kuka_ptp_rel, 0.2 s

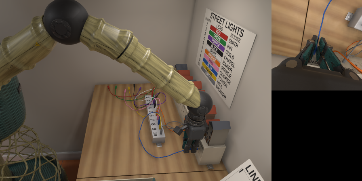R joints 128 18 -9 74 -3 -50 -4, 870 -503 84, 3 1 -100, 24 97 2, 10. Torso joints 558. Base. Camera 483 -938 718, 27 79 -55, 95 -32 1

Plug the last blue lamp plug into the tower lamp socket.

PTP_REL {A1 -0.55, A2 0.07, A3 0.15, A4 -1.12, A5 0.06, A6 -0.61, A7 -0.05}
GRIP(0.0)
